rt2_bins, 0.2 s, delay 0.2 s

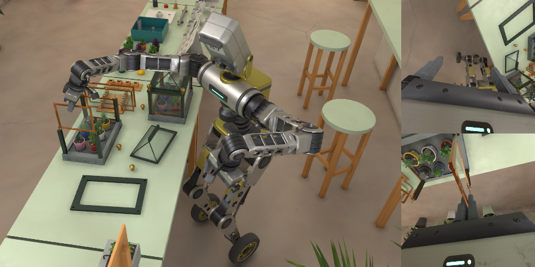R 610 -355 310, 26 -27 -93, 71 71 0, 4. L 420 375 382, 0 -26 -97, 0 -97 26, 110. Base. Camera 994 979 1315, -48 -58 -66, -79 61 4

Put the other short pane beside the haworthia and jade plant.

0 128 128 124 128 128 128 255 128 128 128 128 128 128 0 128 128 128
